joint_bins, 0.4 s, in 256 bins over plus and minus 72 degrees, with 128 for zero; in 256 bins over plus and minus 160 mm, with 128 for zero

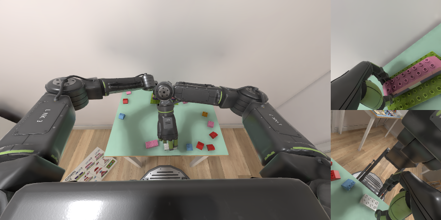R joints 71 17 -84 104 109 -101 -96, 275 -29 867, 0 -1 -100, -99 -11 0, 54, tips 15 12 125, 24 81 125, 7 82 125, -10 40 66, -22 40 59. L joints 80 18 -104 75 46 -55 76, 612 57 795, 2 -1 -100, -100 3 -2, 26, tips 15 -25 124, 24 -65 126, 7 -67 125, -10 -43 56, -22 -42 51. Torso joints 389. Base. Head -1 55. Camera 96 -1 1346, 57 -1 -82, -2 -100 0

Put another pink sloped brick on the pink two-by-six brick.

128 128 128 128 128 128 128 146 128 128 128 128 128 128 128 128 128 128 128 128 128 128 128 127 127 128 125 128 130 127 30 128 128 128 128 128 128 128 128 128 128 128 128 128 128 128 128 128 128 128 128 128
